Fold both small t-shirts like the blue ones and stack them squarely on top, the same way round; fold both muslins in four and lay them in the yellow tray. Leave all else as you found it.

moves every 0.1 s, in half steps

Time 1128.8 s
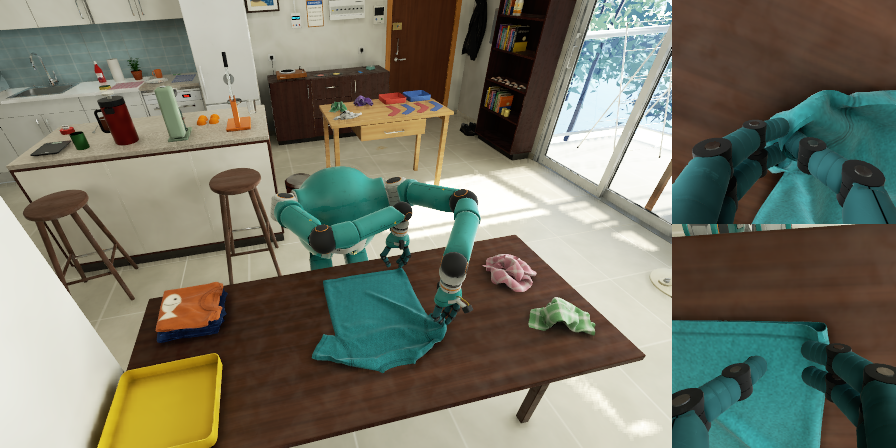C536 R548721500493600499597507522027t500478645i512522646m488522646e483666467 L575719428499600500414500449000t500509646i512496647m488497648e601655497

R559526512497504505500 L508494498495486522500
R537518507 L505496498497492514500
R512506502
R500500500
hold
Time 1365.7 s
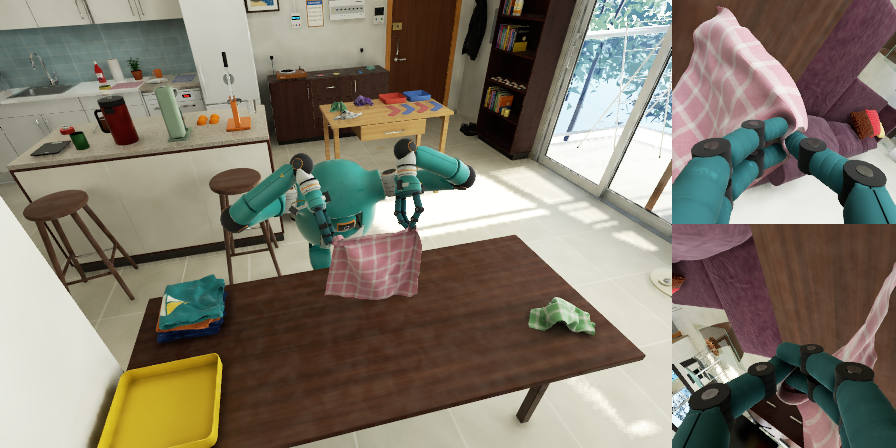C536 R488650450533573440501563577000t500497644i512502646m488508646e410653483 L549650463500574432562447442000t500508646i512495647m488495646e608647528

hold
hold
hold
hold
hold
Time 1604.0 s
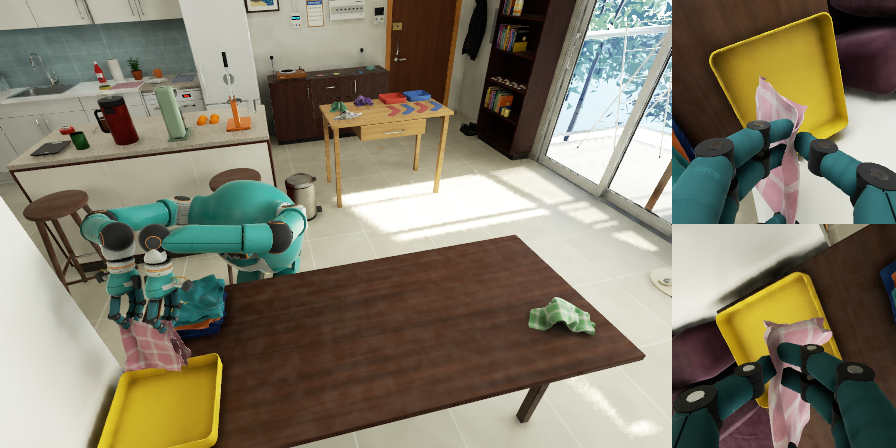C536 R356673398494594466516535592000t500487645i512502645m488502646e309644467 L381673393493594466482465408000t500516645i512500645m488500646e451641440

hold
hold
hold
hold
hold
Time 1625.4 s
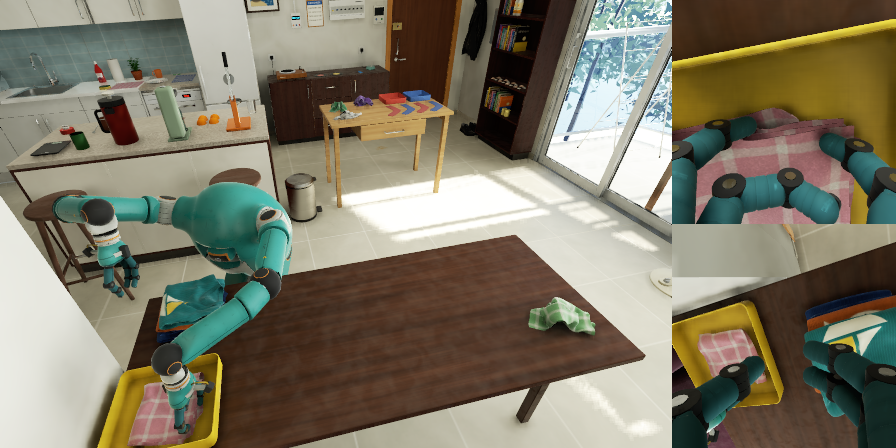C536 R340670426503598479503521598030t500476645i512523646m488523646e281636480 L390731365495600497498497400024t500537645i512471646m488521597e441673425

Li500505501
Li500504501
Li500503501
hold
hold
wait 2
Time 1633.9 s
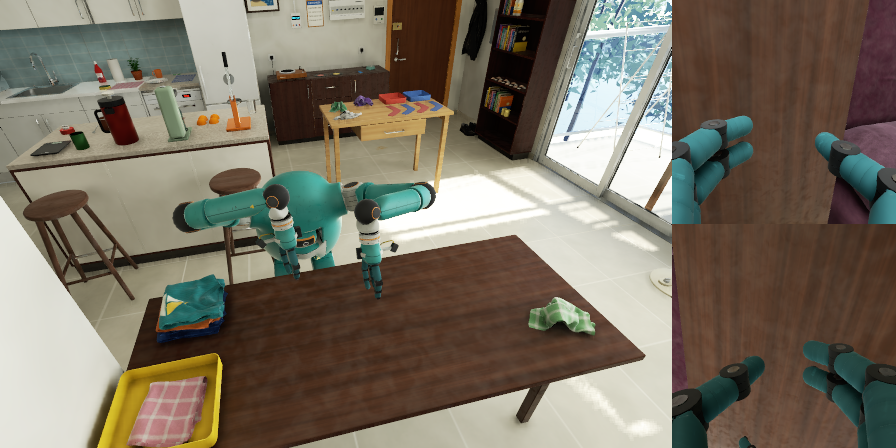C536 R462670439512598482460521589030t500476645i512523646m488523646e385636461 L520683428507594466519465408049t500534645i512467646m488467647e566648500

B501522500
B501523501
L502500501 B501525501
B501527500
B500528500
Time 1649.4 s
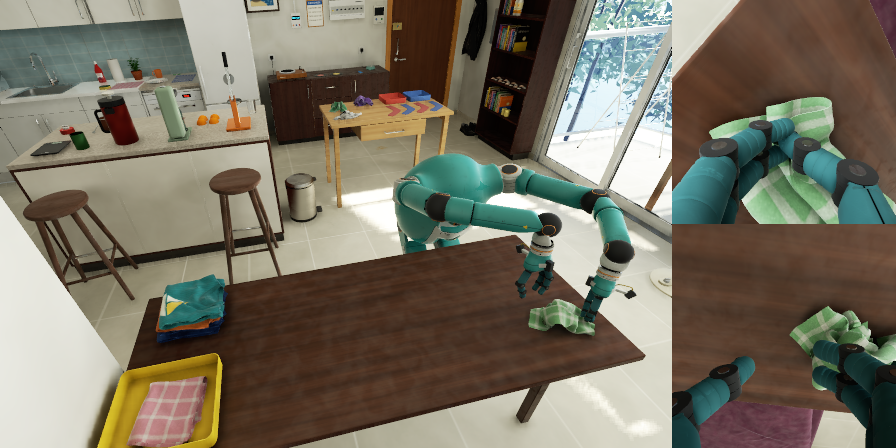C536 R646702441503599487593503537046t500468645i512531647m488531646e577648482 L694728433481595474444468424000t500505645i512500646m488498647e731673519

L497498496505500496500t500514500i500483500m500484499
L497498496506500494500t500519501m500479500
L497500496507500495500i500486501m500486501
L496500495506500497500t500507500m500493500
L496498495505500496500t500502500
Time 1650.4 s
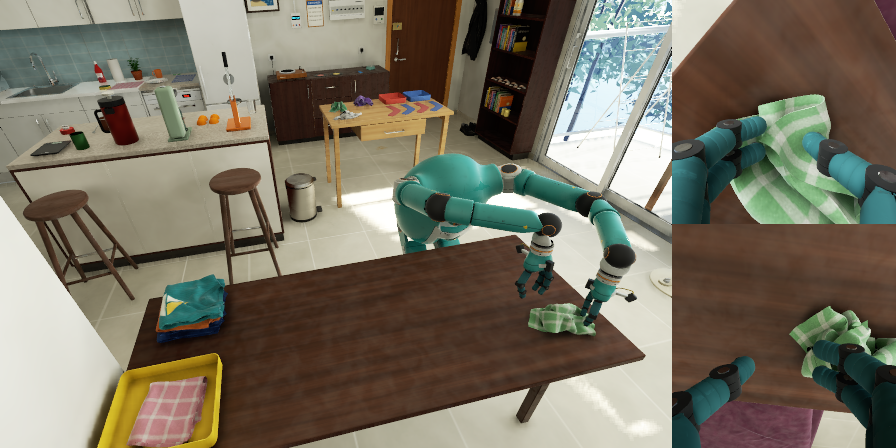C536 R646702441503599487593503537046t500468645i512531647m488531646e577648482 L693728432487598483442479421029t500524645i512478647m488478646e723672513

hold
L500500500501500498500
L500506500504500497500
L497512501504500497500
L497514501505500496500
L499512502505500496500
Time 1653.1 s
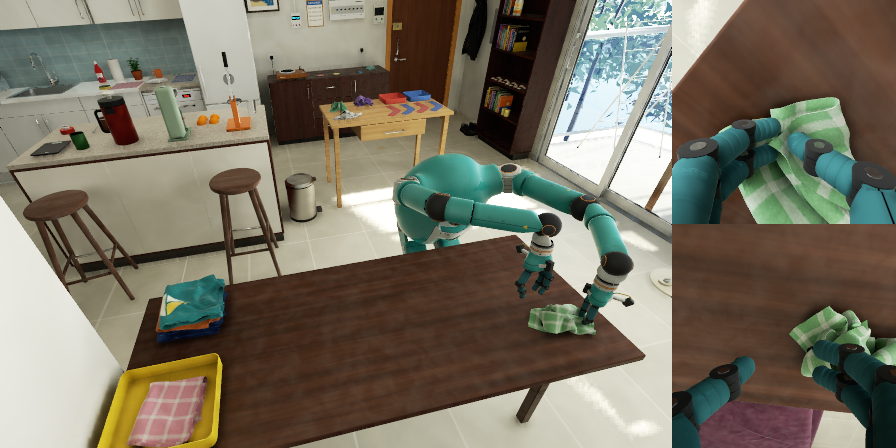C536 R646702441503599487593503537046t500468645i512531647m488531646e577648482 L693731433497600496441495419007t500513644i512489646m488487646e715673508

Lt500503501i500497501m500499501
Lt500503501m500498501
hold
hold
L499504497511500492500
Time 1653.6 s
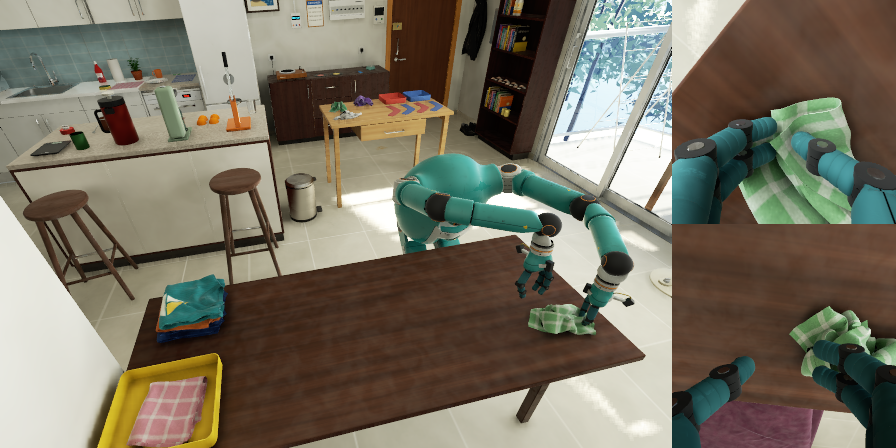C536 R646702441503599487593503537046t500468645i512531647m488531646e577648482 L694731433497600496441495419011t500515645i512486647m488486647e715673508

L497506496519500486500
L495504497516500488500
L498502499
Lt500501501
hold
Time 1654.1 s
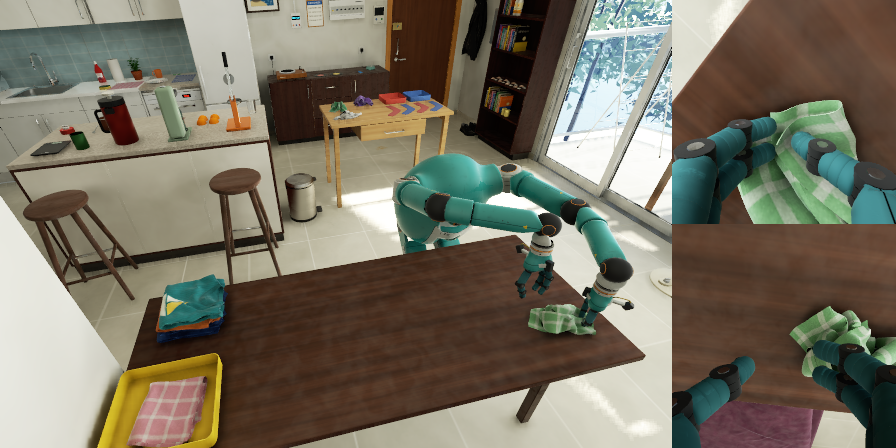C536 R646702441503599487593503537046t500468645i512531647m488531646e577648482 L693732433503600506441507419012t500515645i512486647m488486647e705673504

hold
L502502501t500497500i500505500m500504500
L503502504t500495500m500505500
L504502505i500506500m500505500
L504502505t500495500i500506500m500506500
L503502504t500495500i500506500m500506500
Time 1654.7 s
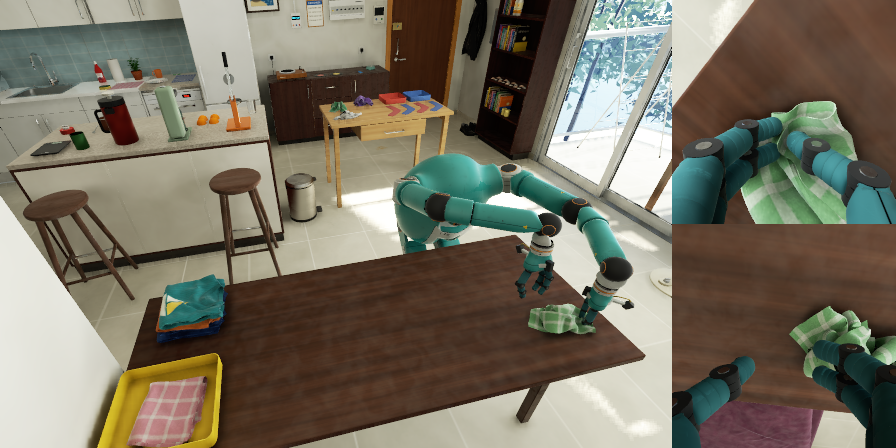C536 R646702441503599487593503537046t500468645i512531647m488531646e577648482 L694732434504600506441507419002t500510646i512491647m488491647e706673504

L503502504t500495500i500506500m500506500
Lt500495500i500507499m500506499
Lt500494500i500507499m500506499
Lt500496498i500505497m500504498
Lt500491496i500510496m500508497
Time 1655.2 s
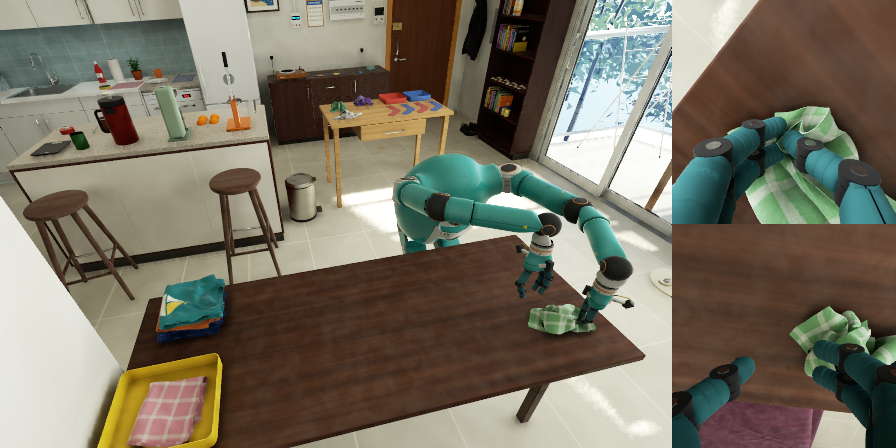C536 R646702441503599487593503537046t500468645i512531647m488531646e577648482 L694732434504600505441507419000t500507647i512494648m488495648e707673505

Lt500486492i500514493m500513494
Lt500484492i500515493m500514494
hold
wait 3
L500500500
L500492500495498502500
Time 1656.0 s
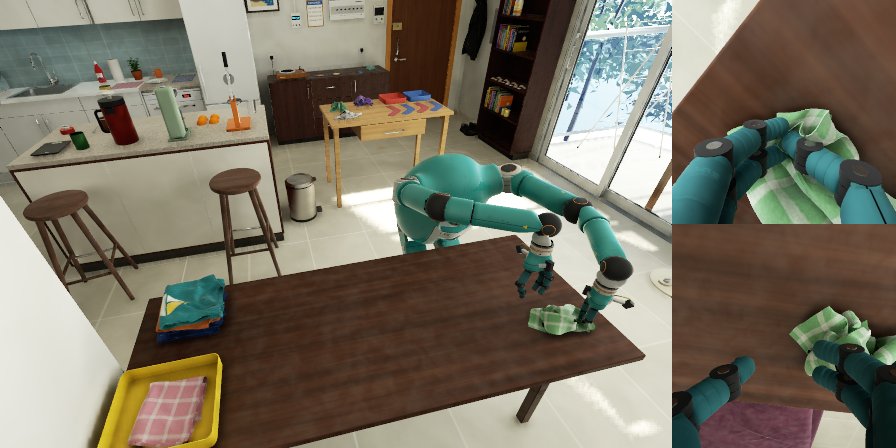C536 R646702441503599487593503537046t500468645i512531647m488531646e577648482 L694732434504600505441506419000t500506646i512496647m488497647e707673505

L498482499490496506500
L499474497489494508500i500513494
L498472499489492508500
L498474499488492509500
L500474500488492509500
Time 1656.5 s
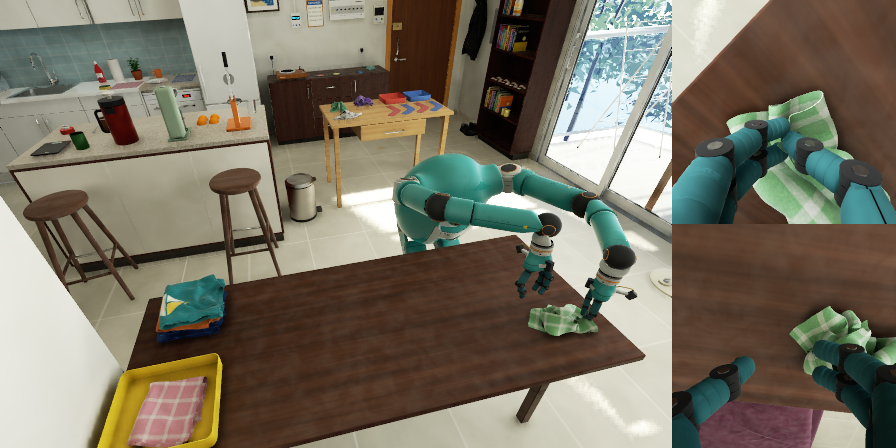C536 R646702441503599487593503537046t500468645i512531647m488531646e577648482 L694725434497600494447493416000t500506646i512497647m488497647e716670509

L500474500489494508500m500512494
L497476501489494508500
L497486501
L500496500
hold
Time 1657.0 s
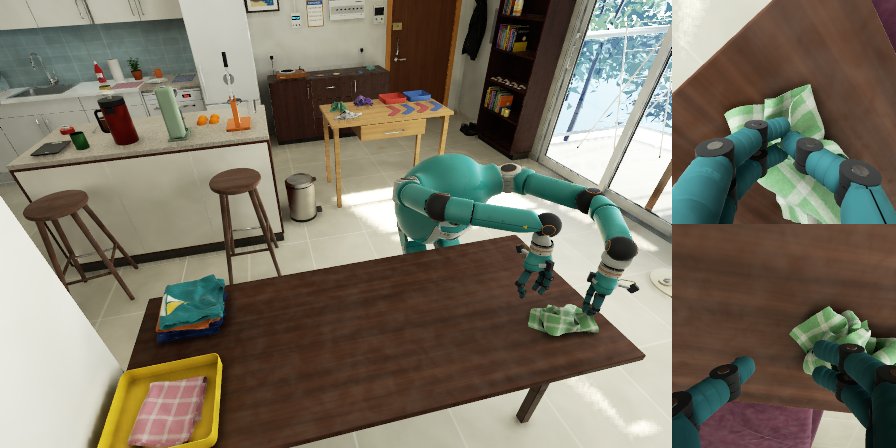C536 R646702441503599487593503537046t500468645i512531647m488531646e577648482 L693721434493599488450486414000t500506646i512497647m488497647e721668512

hold
R514524496504488500500
R526548489511478501500
R531560485514472503500
R530556487511472504500
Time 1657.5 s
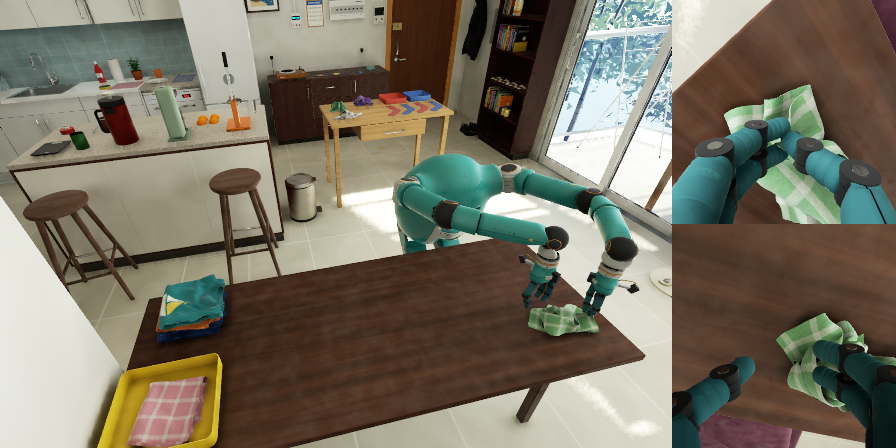C536 R651712439503600495585500552046t500468645i512531647m488531646e584655481 L693721434493599488450486414000t500506646i512497647m488497647e721668512

R530556487511472504500
R529550489510474503500
R519532494506484501500
R505512498
hold
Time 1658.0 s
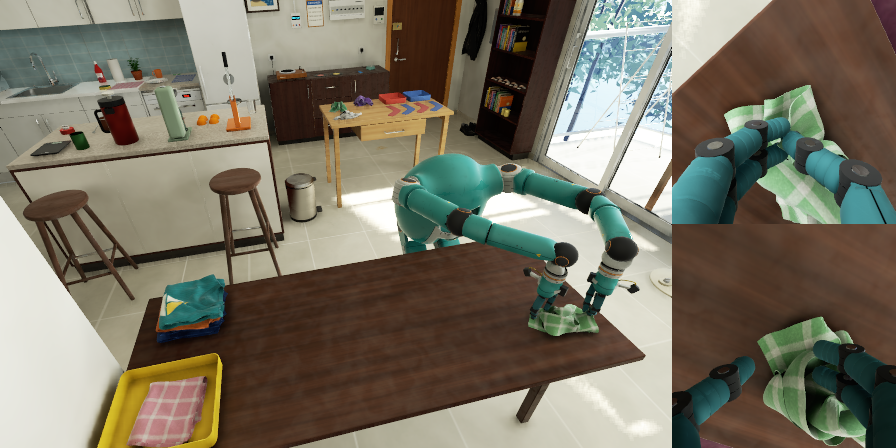C536 R656721437502600501577498564046t500468645i512531647m488531646e597665483 L693721434493599488450486414000t500506646i512497647m488497647e721668512

hold
hold
hold
R501498498
hold
hold
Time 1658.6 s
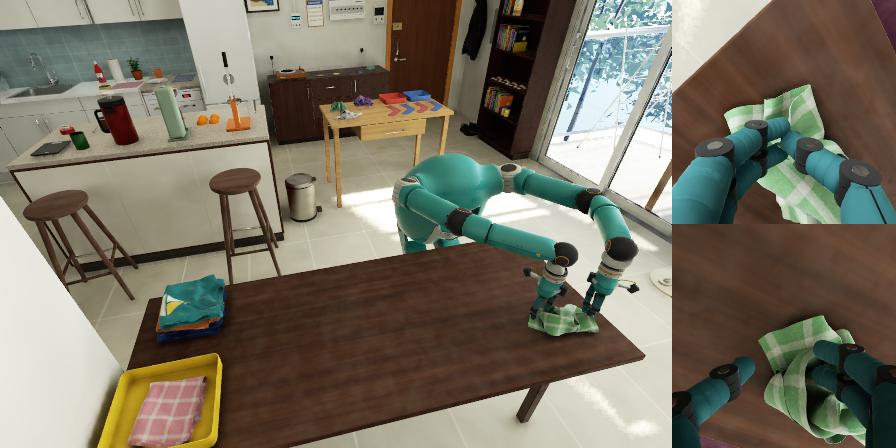C536 R656721437502600501577498564046t500468645i512531647m488531646e597665483 L693721434493599488450486414000t500506646i512497647m488497647e721668512

hold
R499514502500490500500t500502500i500498500m500498500
R498528504500480500500t500506499i500496499m500496499
R497534505502476501500t500502500i500498500m500498500
R497532505502478501500m500500501
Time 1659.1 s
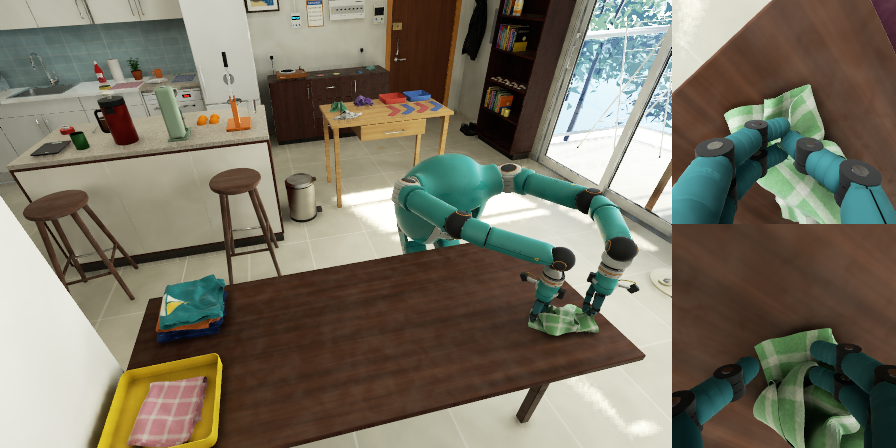C536 R655726438501600502567498574040t500471645i512529646m488528646e595667482 L693721434493599488450486414000t500506646i512497647m488497647e721668512

R499528502500486500500i500501501m500501501e496506498
R502528496i500501500m500501500
R505528498t500499500
R505528498
R503514499
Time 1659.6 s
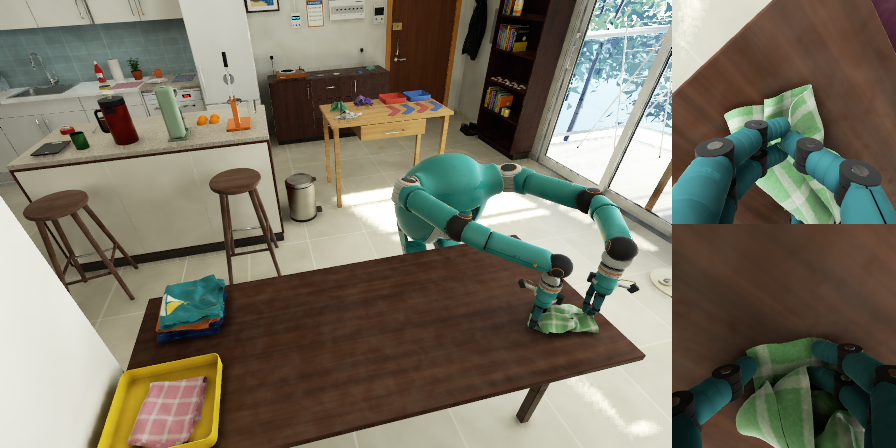C536 R656732438502600502564497577042t500470645i512530646m488527645e596670482 L693721434493599488450486414000t500506646i512497647m488497647e721668512

hold
Rm500503502
hold
Rm500504502
R497510501
R495508504m500505503
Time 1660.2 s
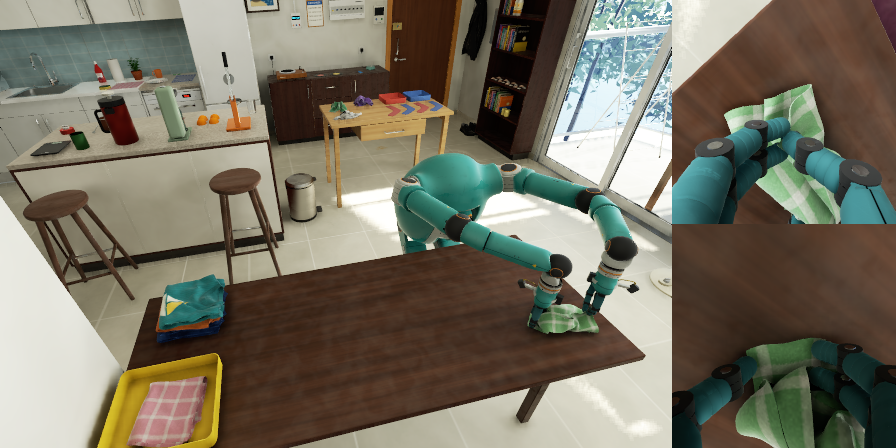C536 R656732438502600502564497577042t500470645i512530646m488528645e596670482 L693721434493599488450486414000t500506646i512497647m488497647e721668512

R492508507
R488508509m500505503
R485508510
R487510511m500505502
R489510508m500505502
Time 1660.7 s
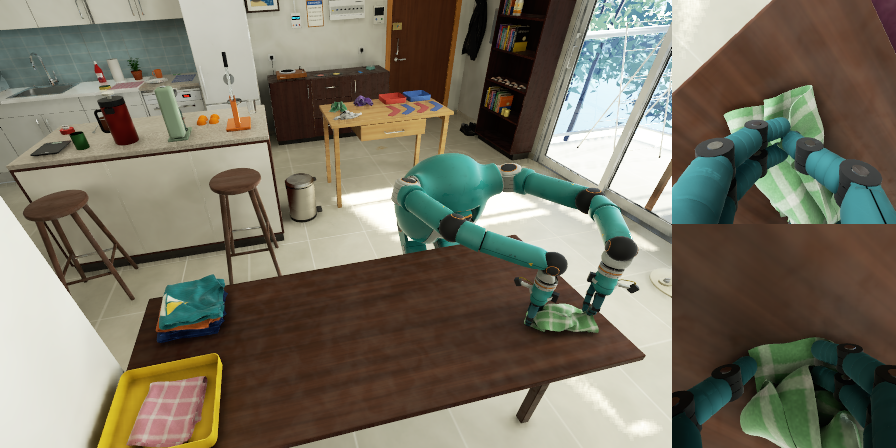C536 R654731440503600501564497576043t500470645i512530646m488529647e590669480 L693721434493599488450486414000t500506646i512497647m488497647e721668512

hold
hold
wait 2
R499494502m500504501
R501478503
R503478504499490502500
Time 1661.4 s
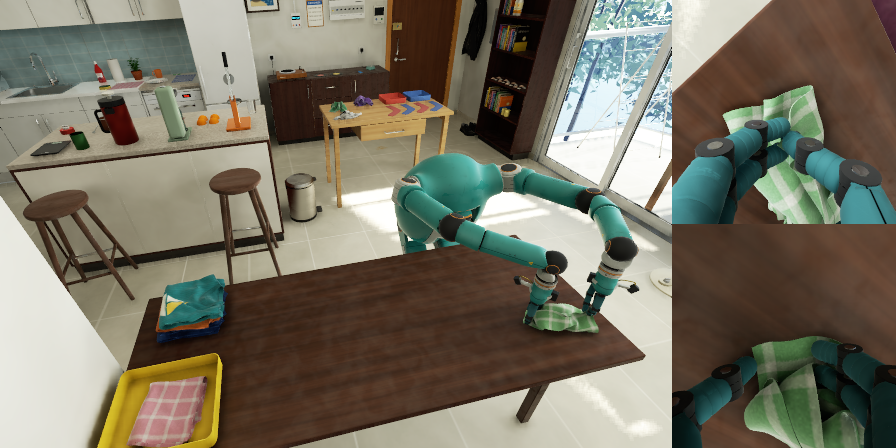C536 R653730440502600502564497577044t500470645i512530646m488533648e590668480 L693721434493599488450486414000t500506646i512497647m488497647e721668512

R500488504500480500500m500498499
R497498505503476499500m500497499
R498502504503480499500m500497499 L500500500
R499510502502488501500
R500518500500494500500
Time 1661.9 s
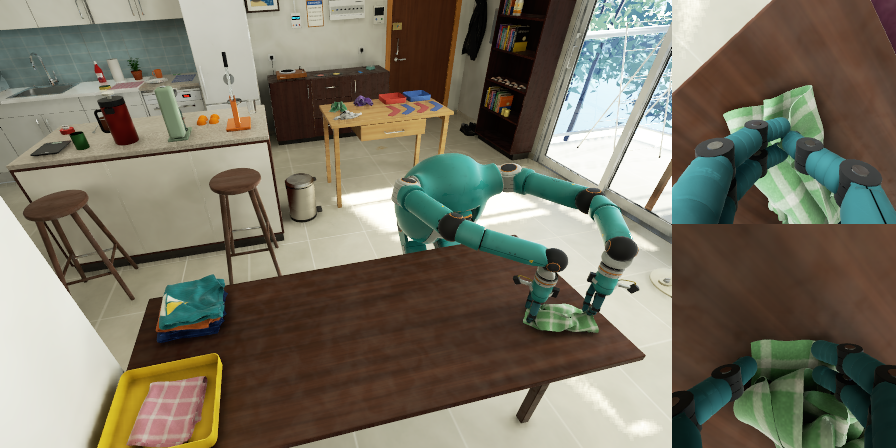C536 R653729441502600503551496586043t500470645i512530646m488530647e590668480 L693721434493599488450486414000t500506646i512497647m488497647e721668512

R500522500
R500520500
R500512500
hold
hold
R501508503t500504500i500496500m500496500
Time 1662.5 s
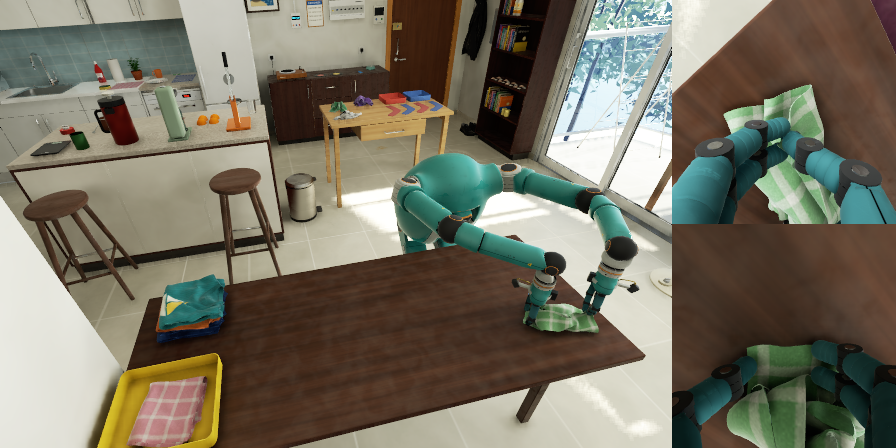C536 R653732441502600503550496587043t500470645i512530646m488529646e589670480 L693721434493599488450486414000t500506646i512497647m488497647e721668512

hold
R502508505t500505500i500496500m500496500
R503508506t500505500i500496500m500496500
R503508506i500496500m500496500
R503508506t500505500i500496500m500496500
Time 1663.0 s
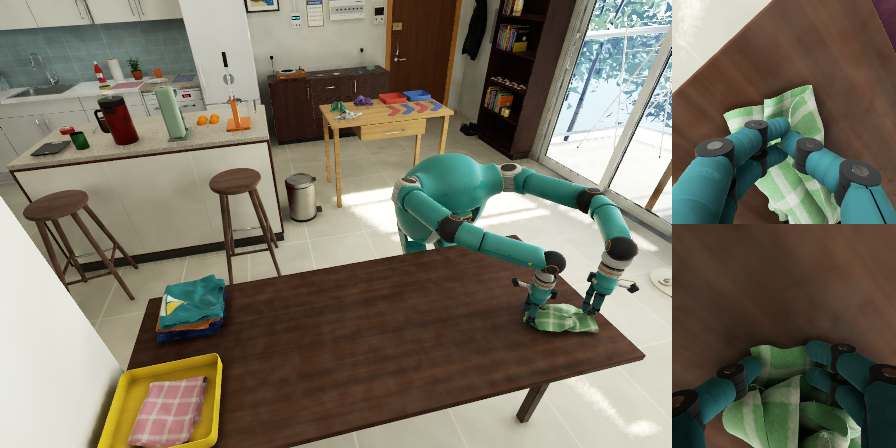C536 R654732442502600503550497587034t500474645i512524646m488525646e589669480 L693721434493599488450486414000t500506646i512497647m488497647e721668512

R503508506t500505500i500496500m500496500e504498500
R503508506t500505500i500496500e502498501
R503508506t500505500i500496500m500497501e504498500
R503508506t500505500i500496500m500497501
R503508506t500505500i500496501m500496501
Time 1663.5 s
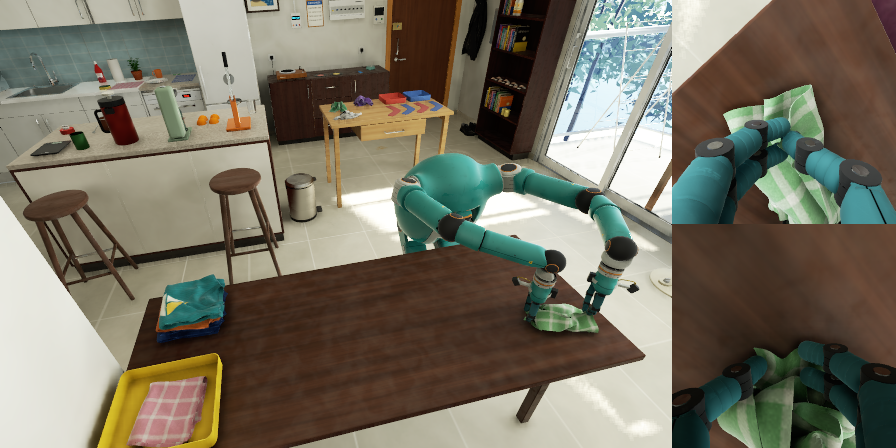C536 R654732444502600502550497587023t500478646i512519646m488519646e589668480 L693721434493599488450486414000t500506646i512497647m488497647e721668512

R503508506t500505500i500496501m500496501
R503508506t500505500i500496500m500496500
R503508506t500505500i500495500m500496500
R503508506t500505500i500495500m500496500
Rt500505500i500495500m500496501
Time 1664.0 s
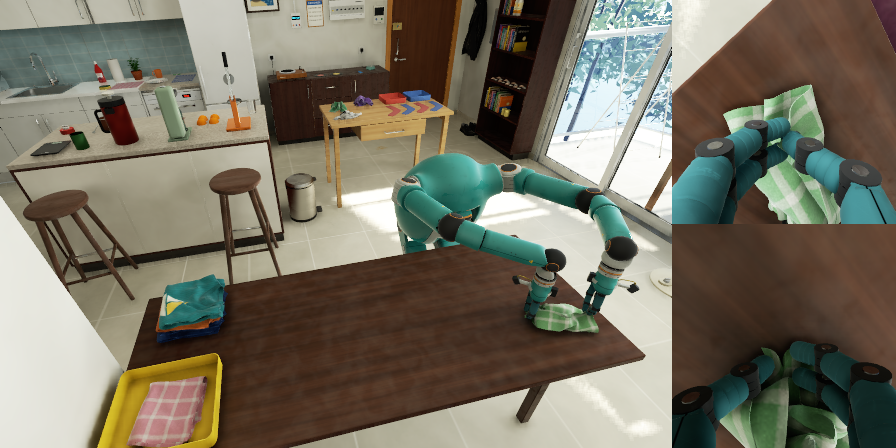C536 R655732445502600503550497587011t500484646i512512647m488513646e589668480 L693721434493599488450486414000t500506646i512497647m488497647e721668512

R503508504t500505500i500495500m500496501
Rt500505500i500495500m500496500
Rt500506500i500495500m500495500
Rt500506500i500495500m500495500
Rt500506500i500495500
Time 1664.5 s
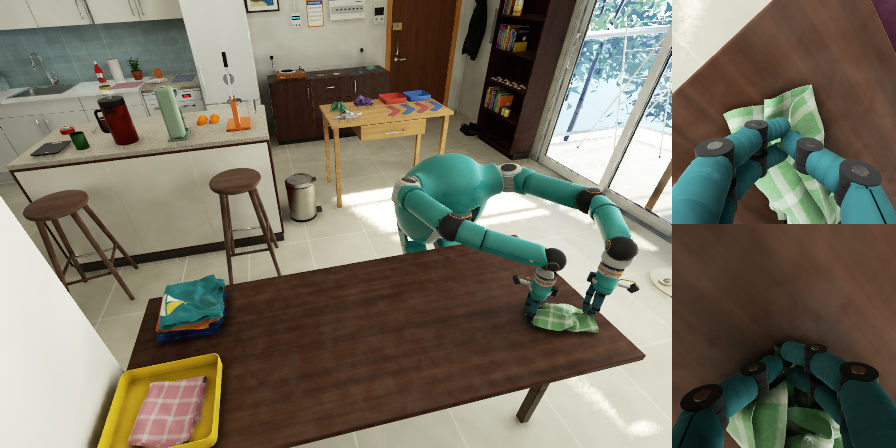C536 R656732445502600503550497587000t500491646i512505647m488509647e589668480 L693721434493599488450486414000t500506646i512497647m488497647e721668512

Rt500506499i500495500m500499500
Rt500505499
Rt500507497i500496498m500495498
R499508502t500510495i500494496m500491497
R497496501497496501500t500513493i500492495m500489496
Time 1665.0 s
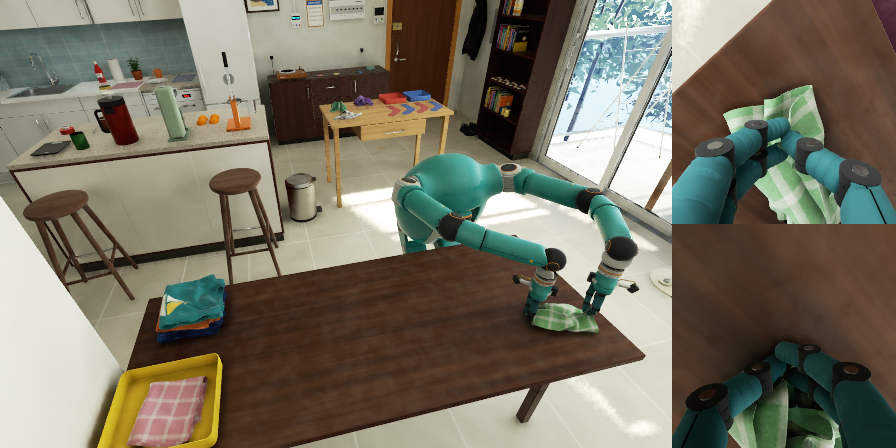C536 R656732445502600502550497587000t500494646i512501646m488508647e589668480 L693721434493599488450486414000t500506646i512497647m488497647e721668512

R496480498490492501500
R496468498488490500500
R496464498488490500500
R497466496488488500500
R497468496488490500500
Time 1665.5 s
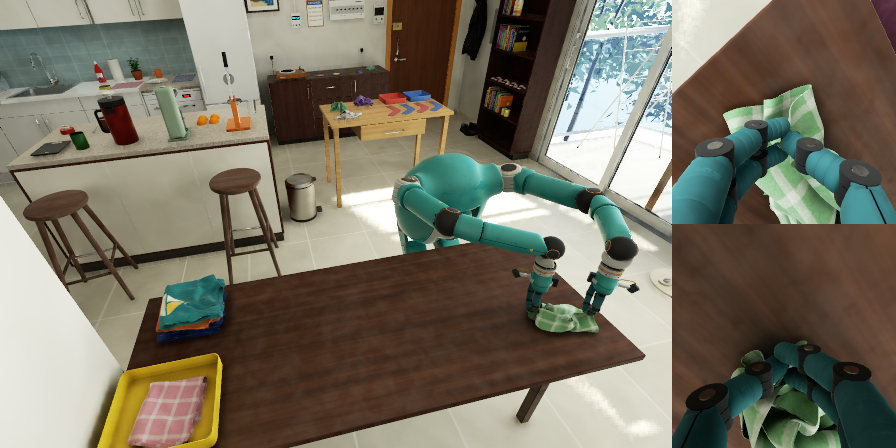C536 R654724444502600492541507591000t500494645i512501646m488507646e586662480 L693721434493599488450486414000t500506646i512497647m488497647e721668512

R496480498493494501500
hold
hold
hold
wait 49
R508488493501504498500
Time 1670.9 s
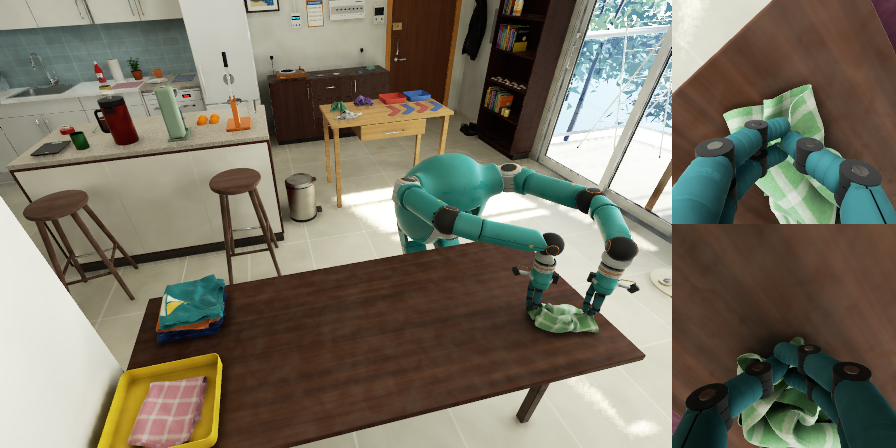C536 R654722444502599490539509592000t500494645i512501646m488507646e585660480 L693721434493599488450486414000t500506646i512497647m488497647e721668512

R516478484501506498500
R520474481500506500500
R518476480500508500500
R518474480498508499500
R516476484498508499500
